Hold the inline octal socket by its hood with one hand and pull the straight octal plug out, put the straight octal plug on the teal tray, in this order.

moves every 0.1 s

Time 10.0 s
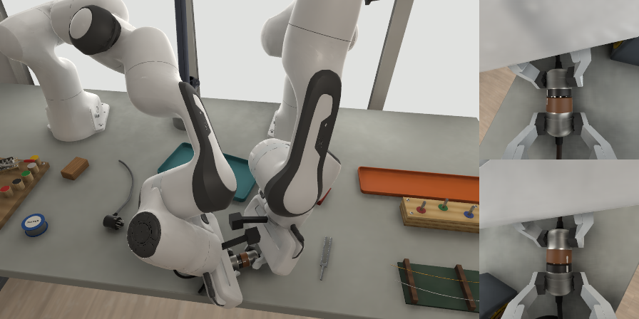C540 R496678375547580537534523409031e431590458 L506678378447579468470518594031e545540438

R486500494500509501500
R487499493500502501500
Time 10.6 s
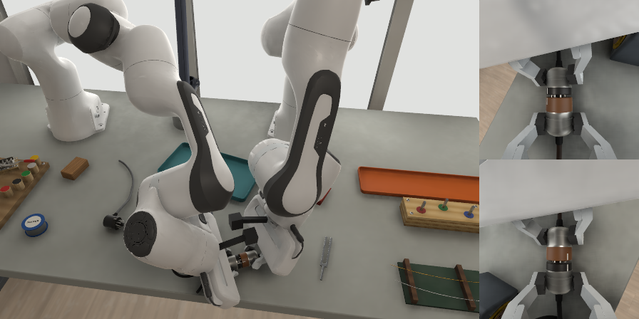C540 R496678375550580534528522407030e431587459 L506678378447579469470517594031e545540438

R487500491500492502500
R486500492500499502500e498503497
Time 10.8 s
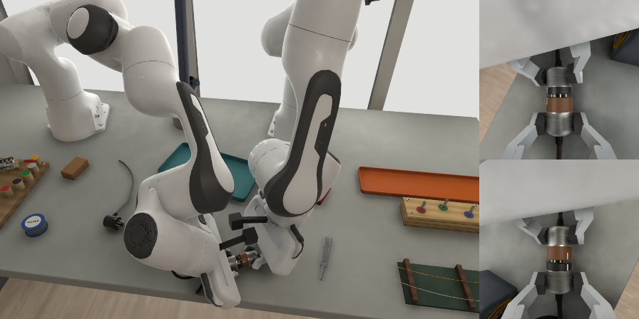C540 R496678374547580537534523409030e430589457 L506678378447579468470518594031e545540438

R486500494499510502500
R486500493499506502500
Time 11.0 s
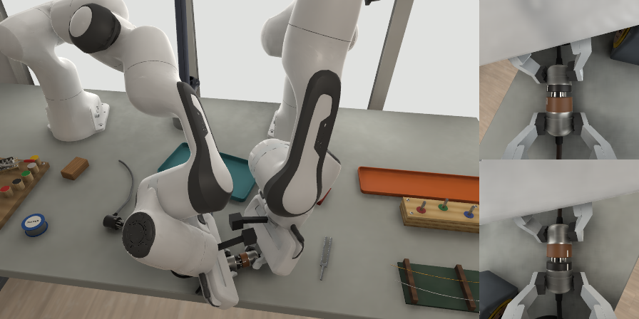C540 R494678374549580534528523407030e432587460 L507678378447579469470517594031e545540438

R489499493500497501500
hold
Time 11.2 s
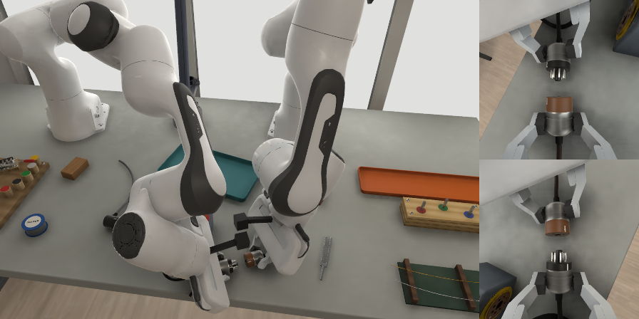C540 R491678372548581535529523407030e431588458 L509678378448579468469517594031e546539438

hold
hold
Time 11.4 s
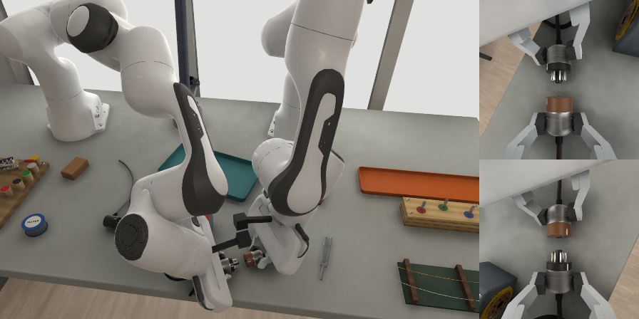C540 R492677373547581535530523407030e431588458 L509678378448580468469517594031e546539439

hold
R498491500 L500500500500500500520
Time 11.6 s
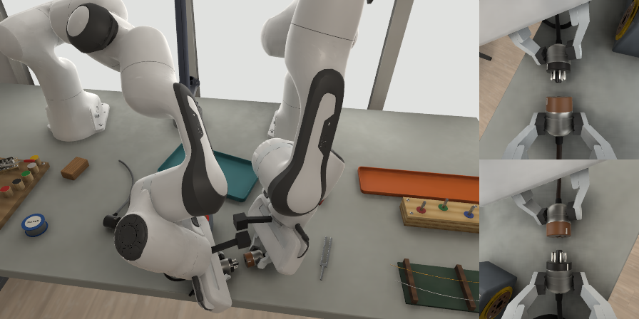C540 R492678373547581535530523407030e431588458 L509678378448580468469517594031e546539439

R496481501
R495471503
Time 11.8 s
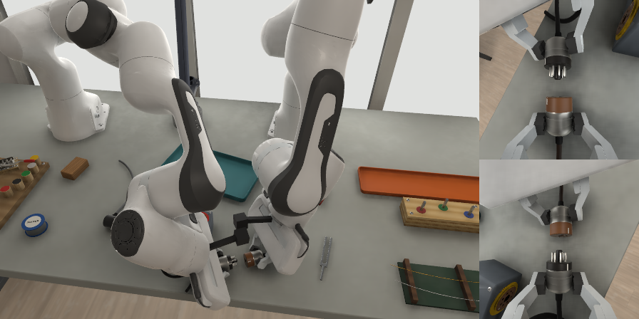C540 R491673373548581535530522407030e431585459 L509678378448580468469517594039e546539438

R494467508e504474514 L500498500
R493461514498501500500e506466524 L504488501
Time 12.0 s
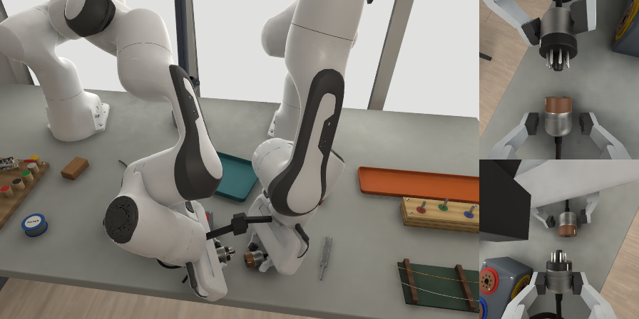C540 R489666374548581535530522407030e431579462 L509678378448580468469517594051e546539439

R492457522497503501500e505457534 L508476502
R492458531497505501500e502453542 L512465503
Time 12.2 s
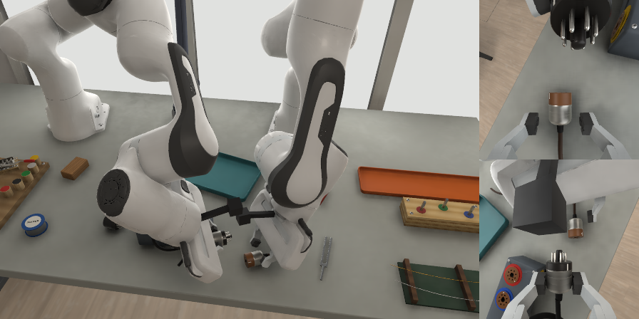C540 R488657379549581531527520406030e432569469 L511673378448579468469517594051e546535443

R492464538497506501500e499454547 L511459504
R494472544496506501500e495457550 L511456503
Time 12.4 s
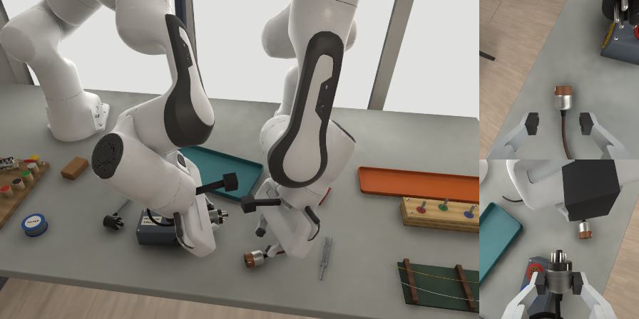C540 R486649387551582527522517404030e432559479 L513664379448579468469517594051e546529451

R495478548496506501500e490461550 L508458503
R496485552497506501500e486465549 L505466502
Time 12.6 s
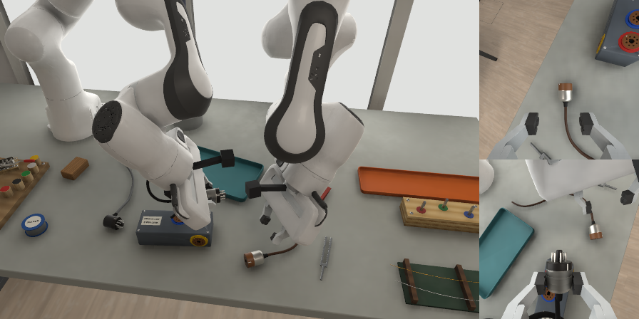C540 R485644397552583521518514403030e430550491 L515655380448580468469517594051e544524461

R496491553497506501500e482469546 L503477501
R498499554497506501500e480474542 L502489500
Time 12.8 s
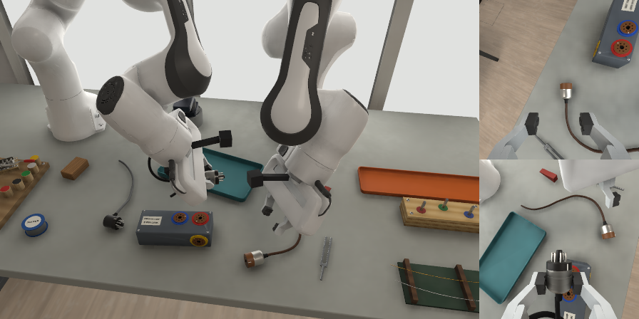C540 R484642408553583516513511401030e426543501 L516649380448580469469517594051e543522466

R500505554496506500500e480479538 L500496500
R501512553496506500500e483486534
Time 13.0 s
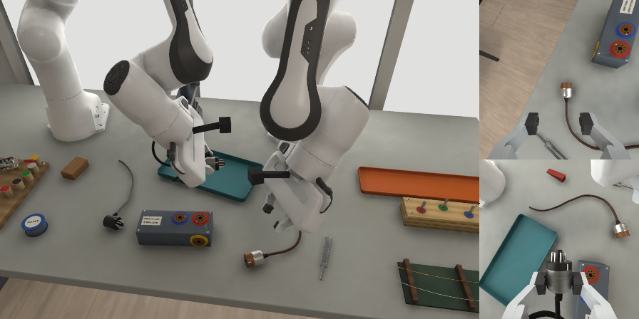C540 R484643420554583511508508401030e421538509 L516648380448580469469517594051e543521467

R502518551497506500500e488492529
R504526547497506500500e497501526
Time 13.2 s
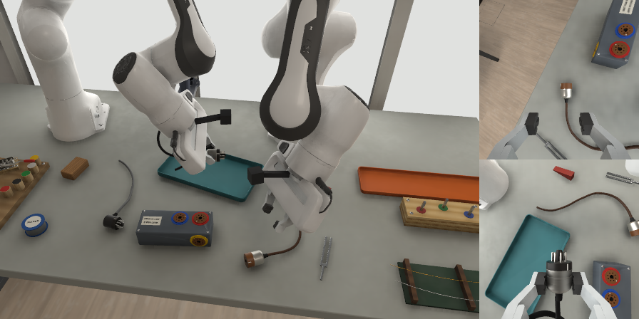C540 R484646431555583506503506400030e419536515 L516648380448580469469517594051e543521467

R505532542496505500500e505509525
R506535534497505500500e512517523
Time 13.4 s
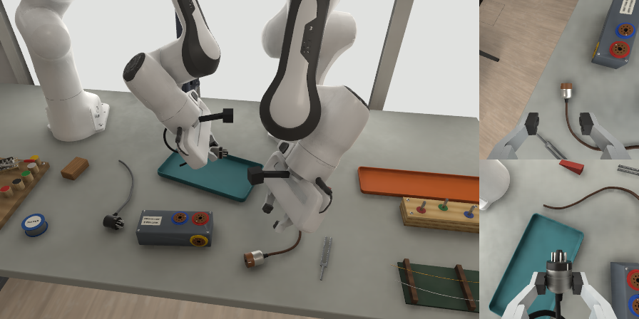C540 R485653441555583501498503400030e420538521 L516648380448580468469517594051e543521467

R506535525498505500500e517522519
R506534517498503500500e518524514
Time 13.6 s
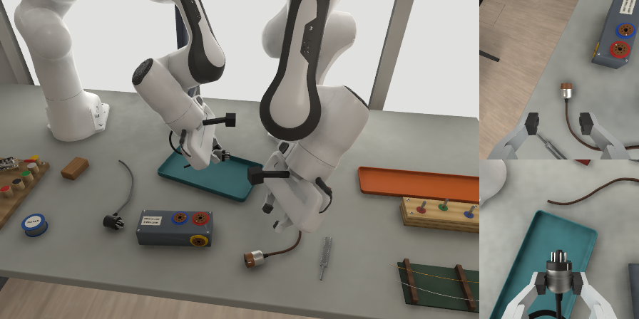C540 R487661446555583498494501400030e423543525 L516648380448580468469517594051e543521467

R506532512e517523509
R505527507e515520504
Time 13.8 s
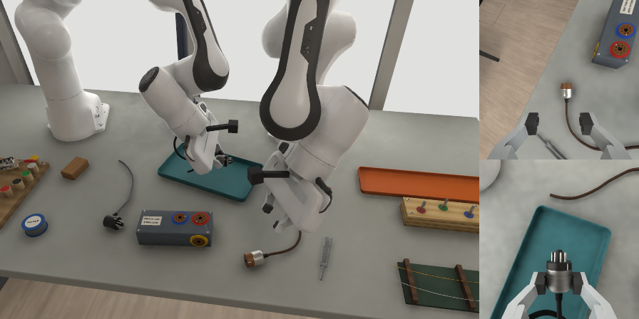C540 R488668449555583496493500400030e427548528 L516648380448580468469517594051e543521467

R504523503e512514497
R503517501e509508492
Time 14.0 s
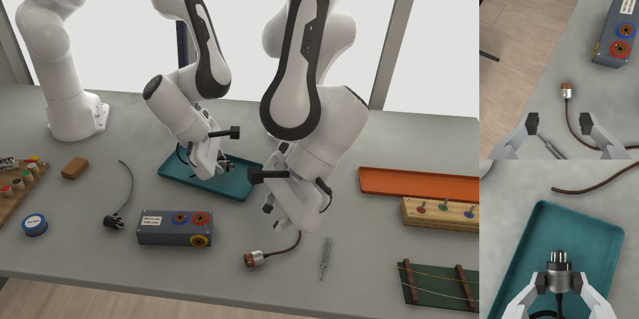C540 R489674450555583496493500400030e430552527 L516648380448580468469517594051e543521467

R502512500e506505492
R501506500e503502495
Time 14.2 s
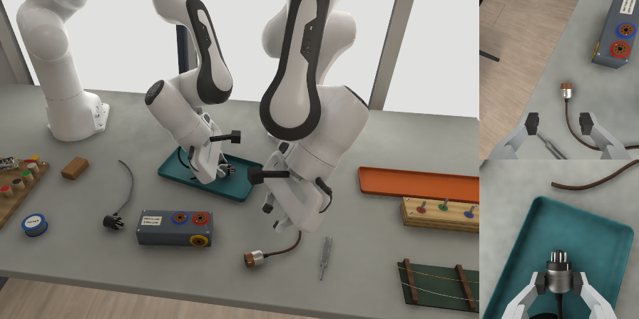C540 R489677450556583496493500400030e431553526 L516648380448580468469517594051e543521467

hold
hold
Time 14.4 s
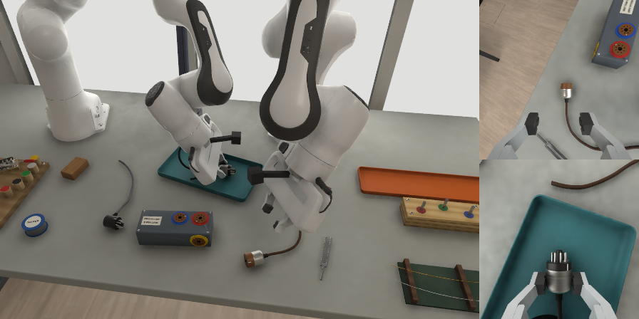C540 R490677450556583496493500400030e431553525 L516648380448580468469517594051e543521467

R500501500500500500520
hold
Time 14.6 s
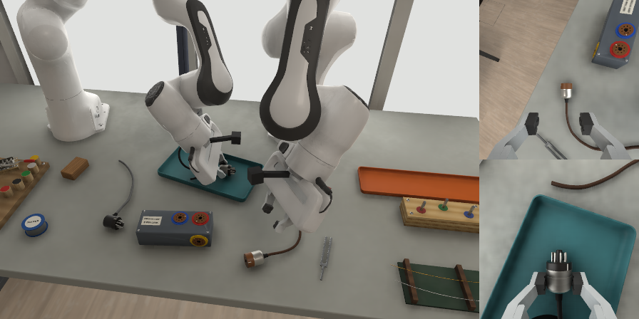C540 R490677450556583496493500400032e431553525 L516648380448580468469517594051e543521467

hold
hold
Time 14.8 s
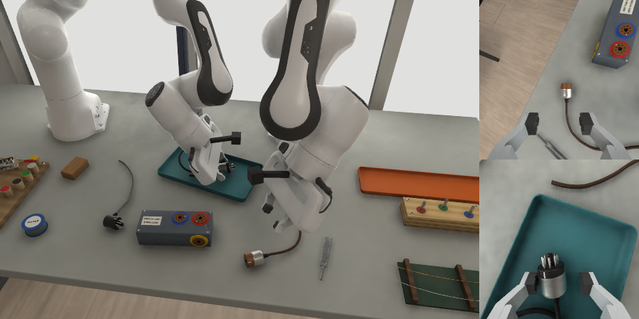C540 R490677450556583496493500400050e432553525 L516648380448580468469517594051e543521467

R500498500
R500490500
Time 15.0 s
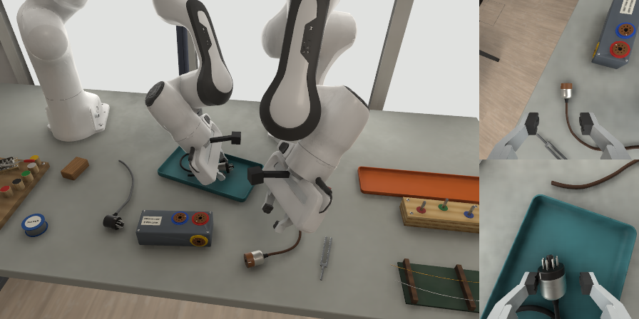C540 R489676450556583496493500400050e431553525 L516648380448580468469517594051e543521467

R500481500
R498472500e483478498
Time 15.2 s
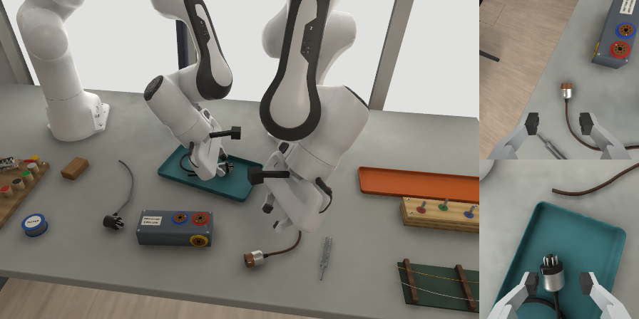C540 R489671450556583496493500400050e429549525 L516648380448580468469517594051e543521467

R495465501e477472497
R493461501e471468494
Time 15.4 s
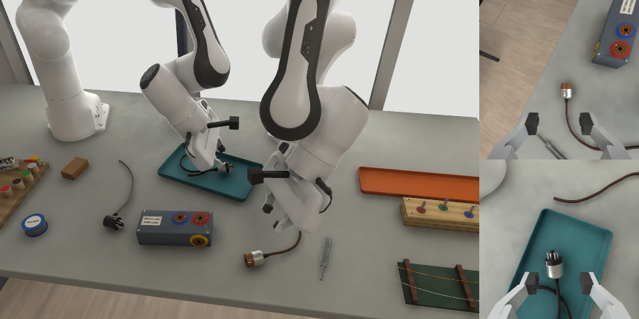C540 R488663450556583496493500400050e424543524 L516648380448580468469517594051e543521467

R491460500e467467490
R490463500e465469488
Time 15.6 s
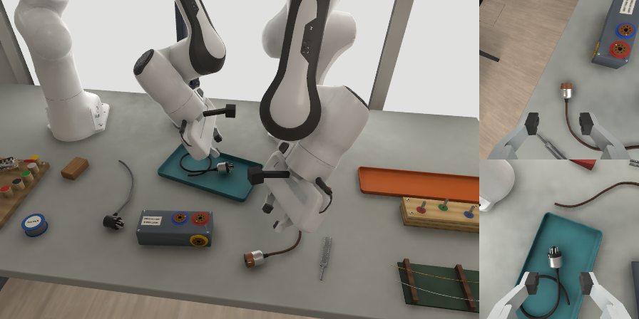C540 R486654450556583496493500400050e417536522 L516648380448580468469517594051e543521467

R489467501e465473486
R491475501
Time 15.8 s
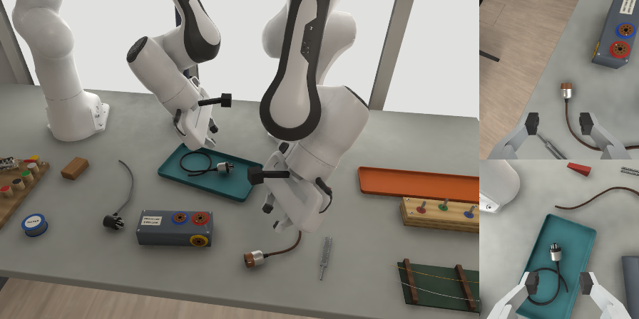C540 R483647451556583496493500400050e409530519 L516648380448580468469517594051e543521467

R494484500
R497492500
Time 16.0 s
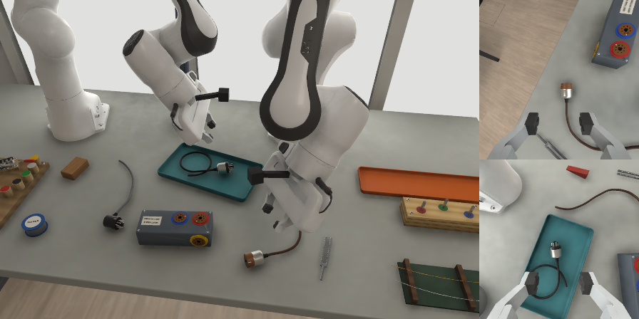C540 R482645451556583496493500400050e404526516 L516648380448580468469517594051e543521467

hold
hold
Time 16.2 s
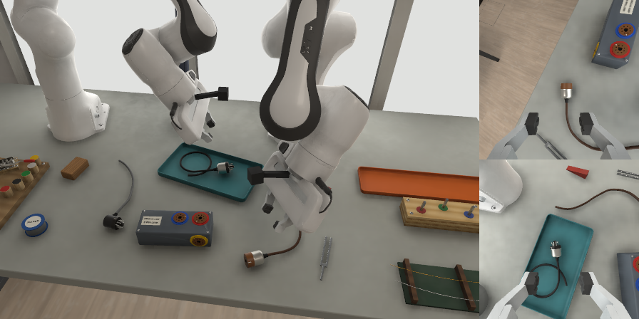C540 R482644451556583496493500400050e403526515 L516648380448580468469517594051e543521467

hold
hold
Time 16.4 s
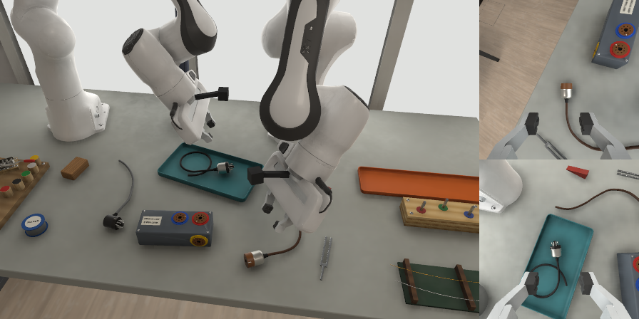C540 R482644451556583496493500400050e403526515 L516648380448580468469517594051e543521467

hold
hold
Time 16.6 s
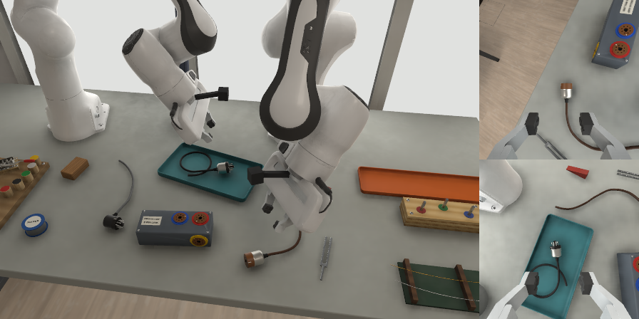C540 R482644451556583496493500400050e403526515 L516648380448580468469517594051e543521467

hold
hold
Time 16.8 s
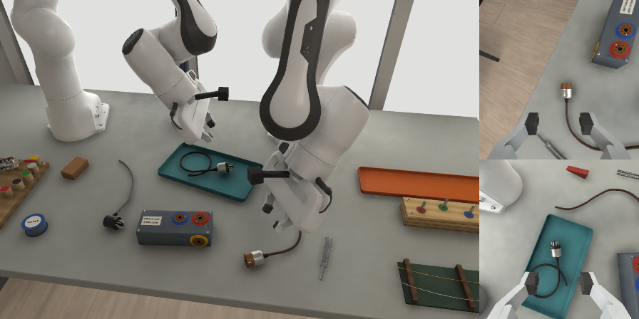C540 R482644450556583496493500400050e403526515 L516648380448580468469517594051e543521467

done
